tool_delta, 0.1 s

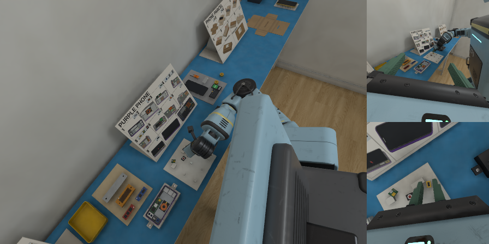R -52 874 355, -30 86 40, 80 -1 61, 24. L -159 572 -273, 1 16 99, 99 15 -4, 110. Base. Camera 1760, -9 87 49, 100 10 0

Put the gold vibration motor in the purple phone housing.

R497500504500500500494 L500500500 B500500500
